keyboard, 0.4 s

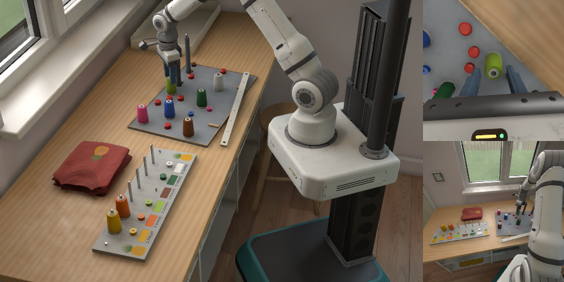R -174 1098 1866, 0 100 1, -41 -1 91, 45. Base. Camera 1176, -1 60 80, 100 2 0

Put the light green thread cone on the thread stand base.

> a1 f16
